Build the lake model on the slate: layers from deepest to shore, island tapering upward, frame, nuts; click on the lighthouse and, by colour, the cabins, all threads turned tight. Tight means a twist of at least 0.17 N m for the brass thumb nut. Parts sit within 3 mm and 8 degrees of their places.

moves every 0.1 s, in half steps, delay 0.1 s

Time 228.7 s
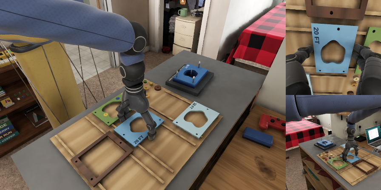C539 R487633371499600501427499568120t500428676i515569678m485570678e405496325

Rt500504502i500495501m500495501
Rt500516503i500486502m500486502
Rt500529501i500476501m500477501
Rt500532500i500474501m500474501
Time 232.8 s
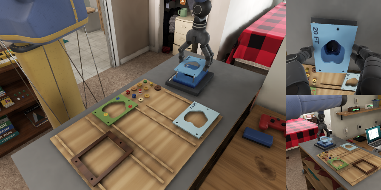C539 R559614458500600500581499441114t500430677i515566678m485566678e477501393

hold
R497496501
hold
hold
hold
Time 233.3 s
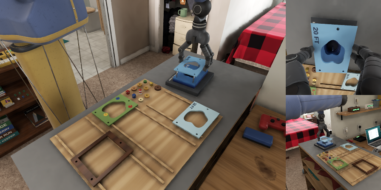C539 R559614458501600500581499441114t500430677i515566678m485566678e477501392

R498500503
R497504501500502500500
R498504499e500520500
R499504502
R498504503
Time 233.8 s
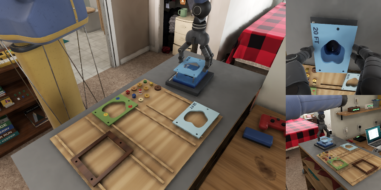C539 R559615457501600500580499440114t500430677i515566678m485566678e477502392

R498504503
R498504503
R499506502
R499506502
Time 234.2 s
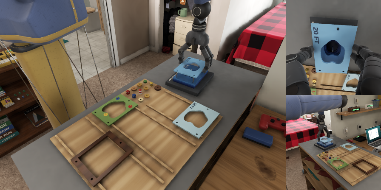C539 R559616457500600500580500440114t500430677i515566678m485566678e477503392

Rt500533499
hold
hold
R498506503
R498514503
